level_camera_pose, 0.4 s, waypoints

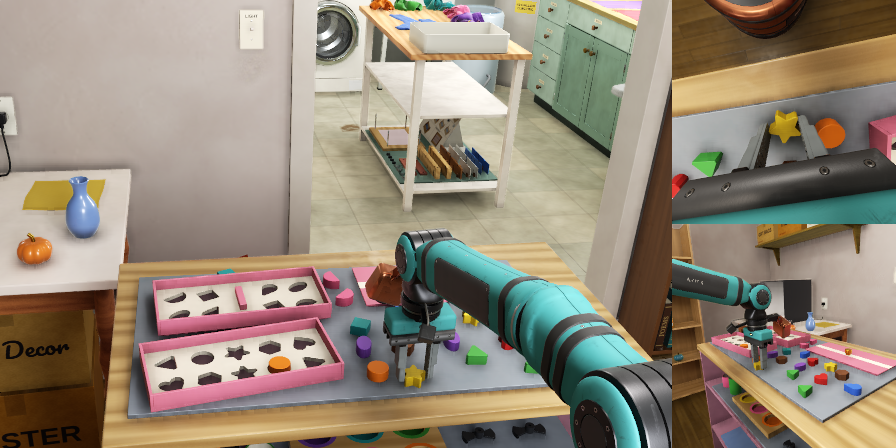R 170 822 1129, 0 100 0, -97 0 -23, 39. Base. Camera 852, 2 44 90, 100 -4 0
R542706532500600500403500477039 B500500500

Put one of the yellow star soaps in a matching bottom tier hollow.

R540696532500600500403500475029
